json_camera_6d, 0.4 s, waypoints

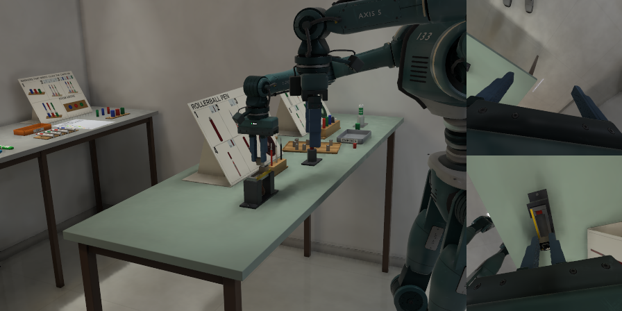R 76 6 1521, 4 96 26, -88 -9 47, 19. L 157 -44 1022, 4 96 27, -8 27 -96, 110. Base. Camera 543, -4 -96 -27
{"right": {"position": [0.076, 0.006, 1.521], "rotation": [-0.478, 0.250, -0.842, -0.877, -0.089, 0.471], "gripper": 0.019}, "left": {"position": [0.157, -0.044, 1.022], "rotation": [0.996, -0.015, -0.086, -0.079, 0.269, -0.960], "gripper": 0.110}, "base": [0.000, 0.000, 0.000]}

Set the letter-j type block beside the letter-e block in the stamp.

{"right": {"position": [0.076, 0.014, 1.524], "rotation": [-0.478, 0.245, -0.844, -0.878, -0.094, 0.470], "gripper": 0.000}, "left": {"position": [0.157, -0.044, 1.022], "rotation": [0.996, -0.015, -0.086, -0.079, 0.269, -0.960], "gripper": 0.110}, "base": [0.000, 0.000, 0.000]}
